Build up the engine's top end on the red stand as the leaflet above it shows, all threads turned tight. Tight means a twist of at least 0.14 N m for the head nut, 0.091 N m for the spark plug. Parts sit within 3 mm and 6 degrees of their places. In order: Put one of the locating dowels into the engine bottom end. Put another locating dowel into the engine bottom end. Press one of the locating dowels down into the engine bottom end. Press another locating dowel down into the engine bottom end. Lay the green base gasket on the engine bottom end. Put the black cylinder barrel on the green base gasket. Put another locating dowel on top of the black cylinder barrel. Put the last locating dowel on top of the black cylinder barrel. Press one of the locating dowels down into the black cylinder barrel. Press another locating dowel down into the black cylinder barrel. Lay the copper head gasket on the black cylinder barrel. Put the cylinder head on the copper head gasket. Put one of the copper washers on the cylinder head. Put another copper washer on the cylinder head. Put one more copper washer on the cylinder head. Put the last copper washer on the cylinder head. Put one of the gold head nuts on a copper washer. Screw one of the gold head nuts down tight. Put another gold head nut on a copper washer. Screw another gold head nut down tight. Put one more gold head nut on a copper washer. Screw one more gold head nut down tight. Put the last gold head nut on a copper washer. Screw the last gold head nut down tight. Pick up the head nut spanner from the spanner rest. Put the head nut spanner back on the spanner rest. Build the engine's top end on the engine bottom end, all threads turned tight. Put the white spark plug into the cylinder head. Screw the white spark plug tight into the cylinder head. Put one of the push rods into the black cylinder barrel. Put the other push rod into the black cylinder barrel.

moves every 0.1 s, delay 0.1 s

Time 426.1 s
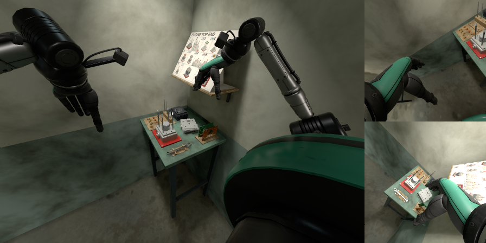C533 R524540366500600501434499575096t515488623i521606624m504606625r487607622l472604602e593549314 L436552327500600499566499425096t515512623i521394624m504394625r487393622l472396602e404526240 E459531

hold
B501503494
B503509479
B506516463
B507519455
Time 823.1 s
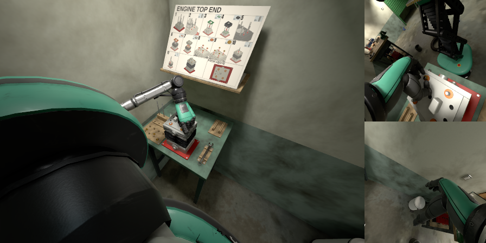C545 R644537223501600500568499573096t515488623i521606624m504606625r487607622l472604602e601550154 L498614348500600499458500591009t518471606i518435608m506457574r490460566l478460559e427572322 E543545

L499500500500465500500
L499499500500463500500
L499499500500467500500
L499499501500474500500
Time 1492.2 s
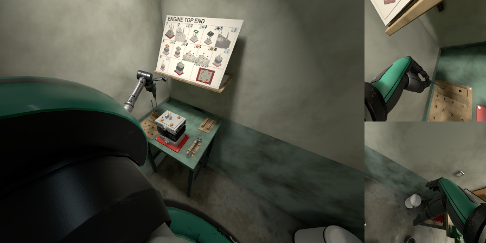C545 R644537224501600500568499573096t515488623i521606624m504606625r487607622l472604602e603553158 L452617429499600505510505401000t515463624i517447626m507455562r490457556l478458551e438582320 E543545

L511475476501511499500
L514471472500513499500
L514470470500515500500
L515470470500515500500
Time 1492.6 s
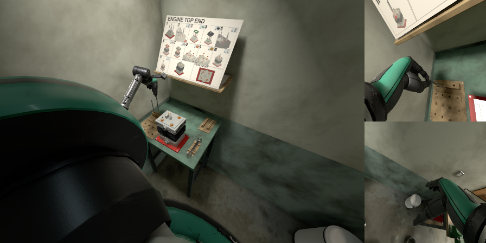C545 R644537224501600500568499573096t515488623i521606624m504606625r487607622l472604602e603553158 L457607419500600506494506400000t515463624i517447626m507455562r490457556l478458551e433585315 E543545

L515471470501516500500
L516469470501516500500
L517468470501516500500
L517468469501516500500
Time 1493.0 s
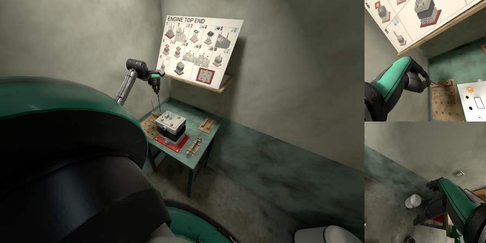C545 R644537224501600500568499573096t515488623i521606624m504606625r487607622l472604602e603553158 L463595407501600508473508404000t515463624i517447626m507455562r490457556l478458551e428586310 E543545

L517469468500516499500
L517472469500515499500
L516477470500514498500
L513489476500512498500
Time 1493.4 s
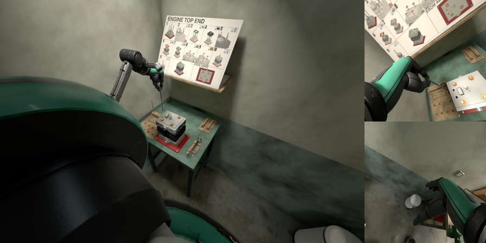C545 R644537224501600500568499573096t515488623i521606624m504606625r487607622l472604602e603553158 L470583394504600509453510412000t515463624i517447626m507455562r490457556l478458551e426586309 E543545

L508499484499508498500
L504507493499504499500
L501509498
hold
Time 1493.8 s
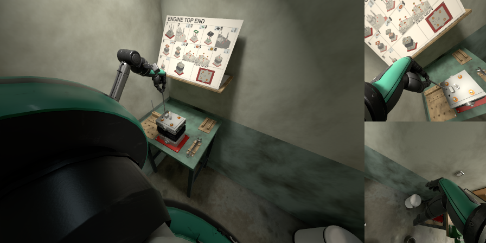C545 R644537224501600500568499573096t515488623i521606624m504606625r487607622l472604602e603553158 L473583389506599508445510417000t515463624i517447626m507455562r490457556l478458551e426587307 E543545

L500502500
hold
hold
hold
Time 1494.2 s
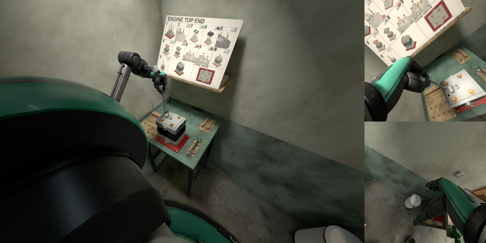C545 R644537224501600500568499573096t515488623i521606624m504606625r487607622l472604602e603553158 L473584388506599508445510417000t515463624i517447626m507455562r490457556l478458551e426588306 E543545

hold
hold
L500500500
L500501500
hold
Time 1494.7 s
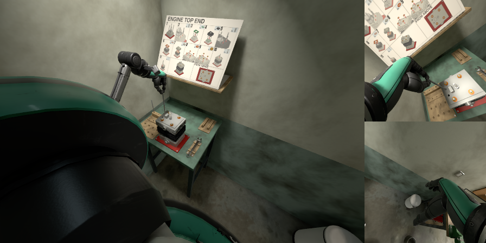C545 R644537224501600500568499573096t515488623i521606624m504606625r487607622l472604602e603553158 L473584388506599508445510417000t515463624i517447626m507455562r490457556l478458551e426588306 E543545

L499502501
L499502501t504489497
L499502501
L500502500
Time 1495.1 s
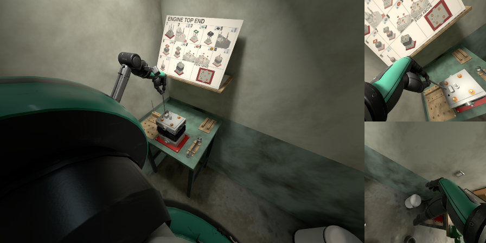C545 R644537224501600500568499573096t515488623i521606624m504606625r487607622l472604602e603553158 L473585389507599508445510417000t516463624i517447626m507455562r490457556l478458551e426588305 E543545

L500503500
L500504500
L500504500t501489496
L500504500
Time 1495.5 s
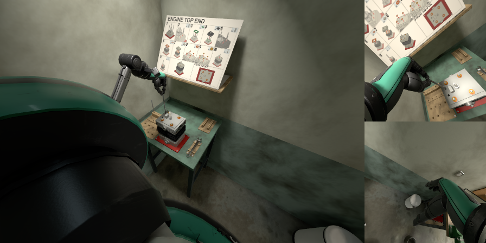C545 R644537224501600500568499573096t515488623i521606624m504606625r487607622l472604602e603553158 L473586389506599508445510417000t517463624i517447626m507455562r490457556l478458551e426589305 E543545

L500505500
L500506500
L500506500
hold
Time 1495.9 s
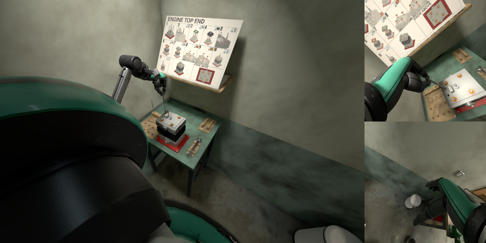C545 R644537224501600500568499573096t515488623i521606624m504606625r487607622l472604602e603553159 L473587389507599508445511417000t517463624i517447626m507455562r490457556l478458551e426589305 E543545

hold
L500505501
hold
Lt500490497
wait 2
L500504501
L500503501
L500501501
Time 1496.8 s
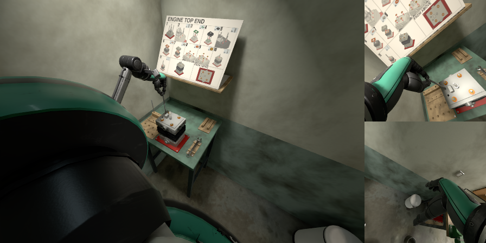C545 R644537224501600500568499573096t515488623i521606624m504606625r487607622l472604602e603553159 L473587389507599508445511417000t517463624i517447626m507455562r490457556l478458551e426589304 E543545

L500498500
L500497500
L500495500
L500495500
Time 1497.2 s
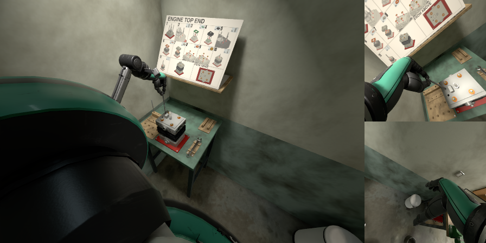C545 R644537224501600500568499573096t515488623i521606624m504606625r487607622l472604602e603553158 L473586389506599508445510417000t516463624i517447626m507455562r490457556l478458551e426589304 E543545

L500496500
hold
hold
hold
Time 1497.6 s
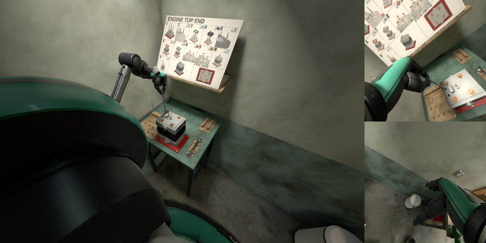C545 R644537224501600500568499573096t515488623i521606624m504606625r487607622l472604602e603553158 L473585389506599508445510417000t516463624i517447626m507455562r490457556l478458551e426588305 E543545

hold
hold
hold
L499500499
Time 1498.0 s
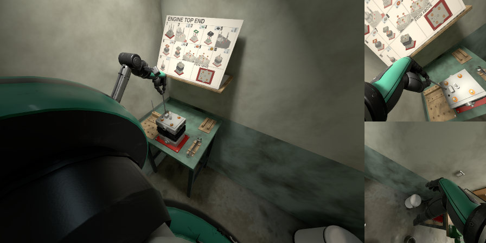C545 R644537224501600500568499573096t515488623i521606624m504606625r487607622l472604602e603553158 L473585389506599508445510417000t516463624i517447626m507455562r490457556l478458551e426588305 E543545

hold
L499501498
L499502498
L499503499
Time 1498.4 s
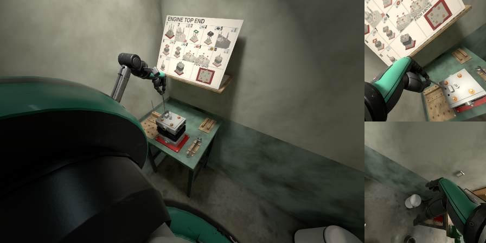C545 R644537224501600500568499573096t515488623i521606624m504606625r487607622l472604602e603553158 L473585389507599508445510417000t516463624i517447626m507455562r490457556l478458551e426588305 E543545

L499503500
L500504500
L500504500
L500504500
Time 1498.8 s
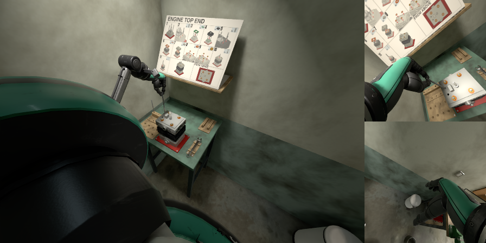C545 R644537224501600500568499573096t515488623i521606624m504606625r487607622l472604602e603553158 L472587388506599508445510417000t516463624i517447626m507455562r490457556l478458551e426589304 E543545

L500503500
L500502499
L500501499
L500500500
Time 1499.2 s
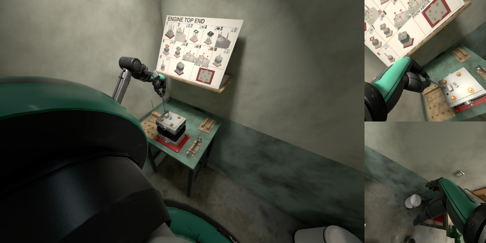C545 R644537224501600500568499573096t515488623i521606624m504606625r487607622l472604602e603553158 L472588388506599508445510417000t516463624i517447626m507455562r490457556l478458551e426590303 E543545

hold
hold
hold
L500502500
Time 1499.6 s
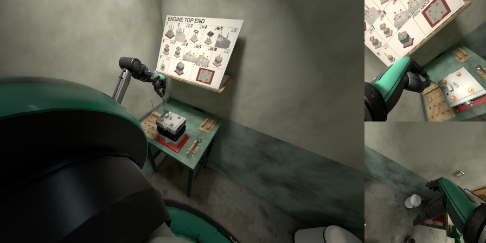C545 R644537224501600500568499573096t515488623i521606624m504606625r487607622l472604602e603553158 L472588388506599508445510417000t516463624i517447626m507455562r490457556l478458551e426590303 E543545

L501506500500500501500
L502512500t500490497i502513495
L501516501500500501500
L501522501
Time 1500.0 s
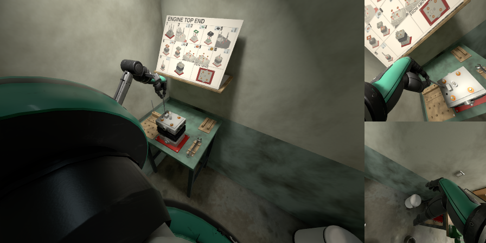C545 R644537224501600500568499573096t515488623i521606624m504606625r487607622l472604602e603553158 L473592388506600508445510417000t516463624i517448626m507455562r490457556l478458551e426590302 E543545

L500526500
L500529499
L500529500
L500529500
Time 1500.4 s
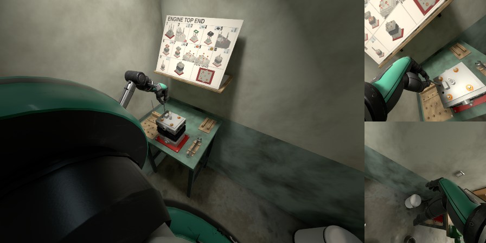C545 R644537224501600500568499573096t515488623i521606624m504606625r487607622l472604602e603553158 L473603388505600508445509417000t516464624i517448626m507455562r490457556l478458551e427593298 E543545

L500529500
L500526500
L500521500
L500516500
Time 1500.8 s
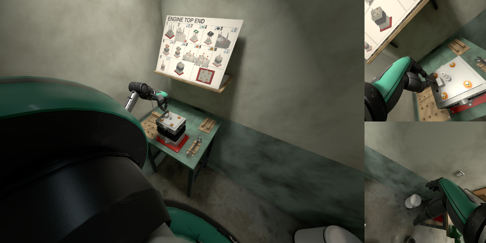C545 R644537224501600500568499573096t515488623i521606624m504606625r487607622l472604602e603553158 L473614389505600508444509417000t516464624i517448626m507455562r490457556l478458551e428596293 E543545

L500512499
L500509499
L500507500
L500505500
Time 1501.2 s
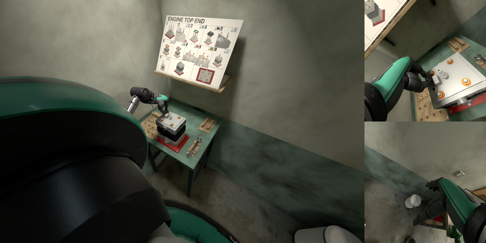C545 R644537224501600500568499573096t515488623i521606624m504606625r487607622l472604602e603553158 L473619388505600508444509417000t516464624i517448626m507455562r490457556l478458551e428597291 E543545

L500503500
L500502500
hold
hold
hold
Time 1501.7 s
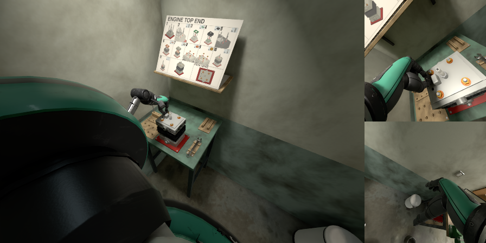C545 R644537224501600500568499573096t515488623i521606624m504606625r487607622l472604602e603553158 L473620389505600508444510417000t516464624i517448626m507455562r490457556l478458551e428597290 E543545

hold
Lt501494498i501506498
Lt500501500i500501500
Li500499500
Lt500502500i500499500
Lt500502500i500498500
Lt500503500i499495500
Lt500503500i499490500m500501504r500502504l500501503
